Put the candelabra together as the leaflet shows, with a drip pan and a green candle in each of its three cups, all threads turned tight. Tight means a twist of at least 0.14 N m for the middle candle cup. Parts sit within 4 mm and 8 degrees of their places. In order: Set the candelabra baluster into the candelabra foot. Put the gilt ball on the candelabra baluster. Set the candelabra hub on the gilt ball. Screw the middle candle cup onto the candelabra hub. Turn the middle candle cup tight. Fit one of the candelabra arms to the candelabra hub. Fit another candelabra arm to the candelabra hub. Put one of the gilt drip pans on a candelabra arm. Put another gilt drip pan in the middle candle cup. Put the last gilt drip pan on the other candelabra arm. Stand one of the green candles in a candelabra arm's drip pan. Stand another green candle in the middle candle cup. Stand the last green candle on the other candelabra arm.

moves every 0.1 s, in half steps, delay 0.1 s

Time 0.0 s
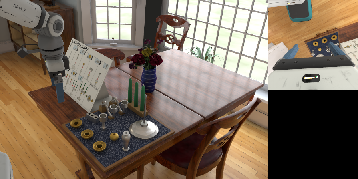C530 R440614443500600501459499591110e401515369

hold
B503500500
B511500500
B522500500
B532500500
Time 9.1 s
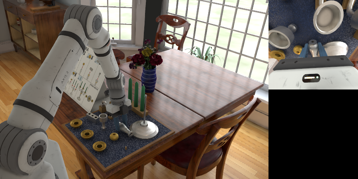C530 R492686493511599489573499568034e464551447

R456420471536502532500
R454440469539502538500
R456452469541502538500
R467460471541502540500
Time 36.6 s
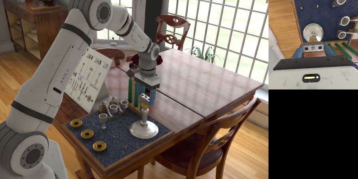C530 R519653495500600501437499577067e473542432

hold
hold
hold
hold
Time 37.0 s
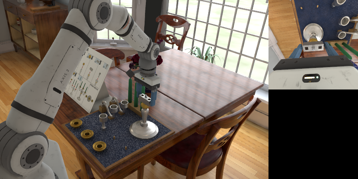C530 R519652495500600501437499577080e473542432

hold
R500484500
R500456500
R478436500500488500478
R437438499500464500500
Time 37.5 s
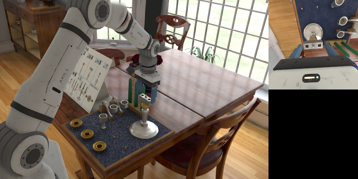C530 R519647495500600501436499577080e473541431

R396466499500440500500
R376502501500424500500
R376540501500416500500
R385570501500414500500
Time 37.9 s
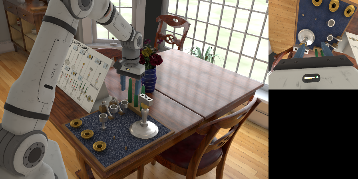C530 R498643495500600501410500544058e462533427

R397590501500416500500
R407600500500418502500
R423590501500430502500
R443566502500450500500
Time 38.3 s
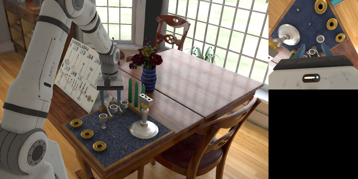C530 R477663495500600501402500482058e454536435

R465540500500468500500
R482520499500482500500
R494510499
hold
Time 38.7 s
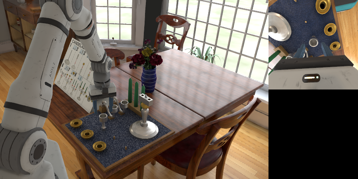C530 R472668495500600501406501467058e453539438

hold
hold
hold
R498524500
R500550500
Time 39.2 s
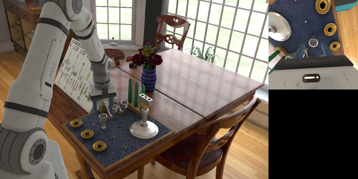C530 R472669495500600501406501467058e453539438

R500562500
R500550500500500502460
R500528498500500502460
R500510500500500500460
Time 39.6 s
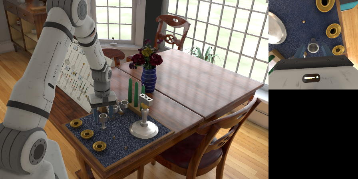C530 R471680495499600501406500467058e455544444

R500502500500500500460
R500500500500500500460
R500500500500500500463
R500494500
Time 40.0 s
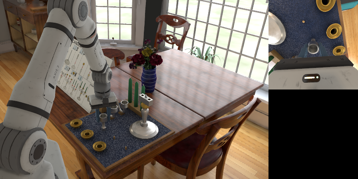C530 R472680495499600501406500467037e455545445

R500470500
R504438499502492500500
R524408500502462500500
R548394498500428500500
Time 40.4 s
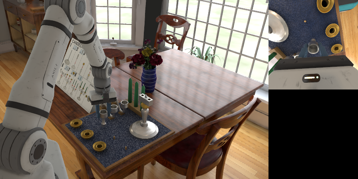C530 R472672495500600501407500463037e454542442

R565388501498406500500
R569390500498400498500
R569394500500398498500
R573400500500398500500
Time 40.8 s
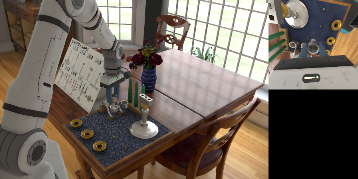C530 R486648495500600501455501411037e456532428

R581408498500398500500
R589418499500398500500
R599434499500398500500
R604450501500402500500
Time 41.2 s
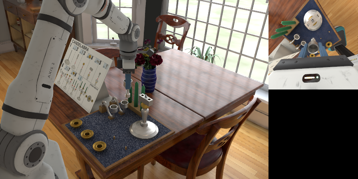C530 R501632495500600501515501401037e459531424

R587468499500422500500
R563480499500446498500
R535488500500470498500
R516492501500484498500
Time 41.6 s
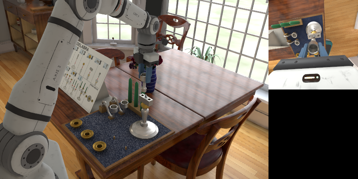C530 R517626495500600500560500420037e467534425

R506498499
hold
R500500500
hold
hold
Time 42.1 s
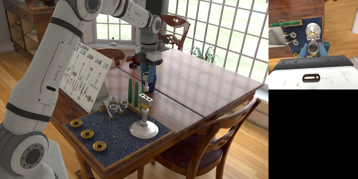C530 R519626495500600500563500422037e468534425

hold
R498516500
R498534500502500502500
R498540500
R502530500
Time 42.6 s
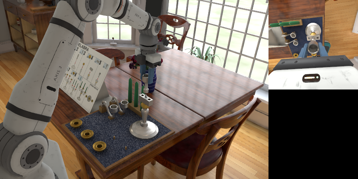C530 R518629495500600501563500422037e468535426

R500516498
hold
hold
R498500502500546500500
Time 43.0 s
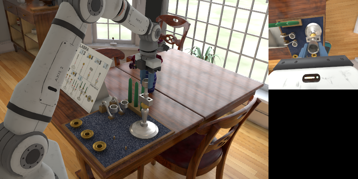C530 R519633495500600501563501422037e469536426

R498500502500592500500
R500502502500618500500
R500502500500618500500
R500500500500620500500
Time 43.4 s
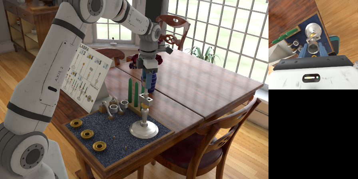C530 R519633495500600501519501402037e469536426

R498500500500620500500
R498500500500620500500
R498500500500620500500
R498500500500620500500
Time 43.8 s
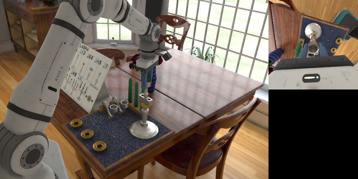C530 R519633495500600501441501420037e469536426

R500500500500618502500
R500500500500618502500
R498502500500620500500
R500502500500620500500
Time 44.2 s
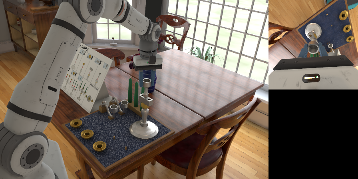C530 R519633495500600501401500489037e469536426

R500502500500618502500
R500502500500618502500
R500502500500620500500
R500500500500620500500
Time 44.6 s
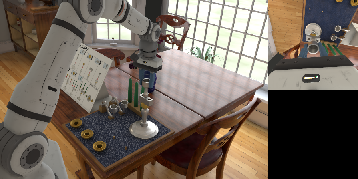C530 R519633495500600501424500565037e469536426

R500500500500620500500
R500500500500620500500
R500500500500618500500
R500500500500618500500
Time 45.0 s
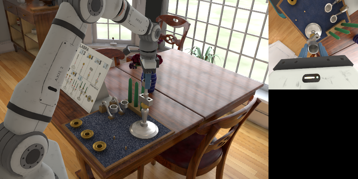C530 R519633495500600501497499600037e469536427

R500500500500620500500
R500502500500620500500
R500502500500618500500
R500502500500618500500
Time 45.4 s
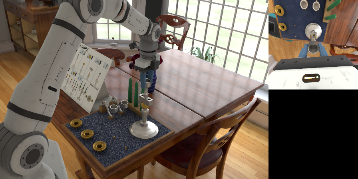C530 R519633495500600501571500570037e469536427

R500502500500620500500
R500500500500620500500
R500500500500612500500
R500500500500574500500
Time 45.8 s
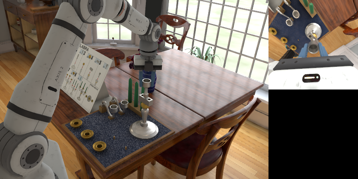C530 R519633495500600501600500496037e469536427

hold
hold
hold
R500502500500500500510
hold
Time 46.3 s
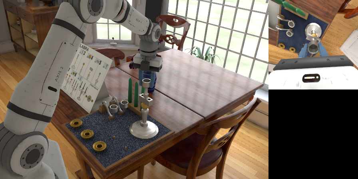C530 R519633495500600501593500464037e469536427

hold
hold
R500498500500476500500
R500498500500432500500
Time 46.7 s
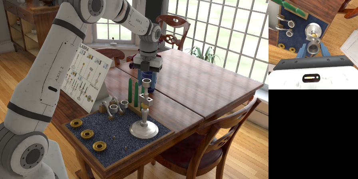C530 R519634495500600501593500464047e469536427

R500500500500396500500
R498500500500382500500
R498500500500382500500
R500498500500382500500
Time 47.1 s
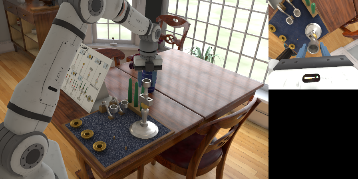C530 R519634495500600501597500523047e469536427

R500500500500382500500
R500500500500380500500
R500500500500380500500
R500498500500380500500
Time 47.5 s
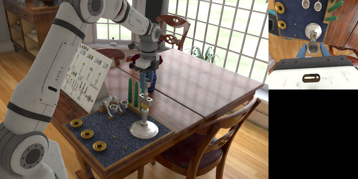C530 R518634495500600501540499592047e469536427

R500498500500382500500
R500500500500382500500
R500500500500382500500
R500500498500382500500
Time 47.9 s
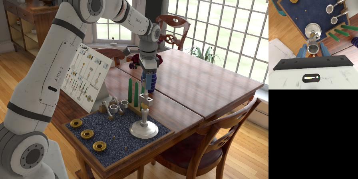C530 R519634495500600501460499592047e469536427

R500500498500380500500
R500500500500380500500
R500500500500382500500
R500500500500382500500
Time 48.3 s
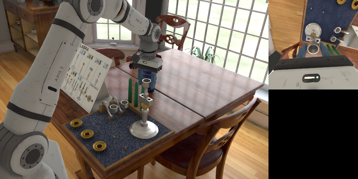C530 R519634495500600501410500543047e469536426

R500500500500382500500
R500498500500380500500
R500500500500380500500
R500498500500380498500
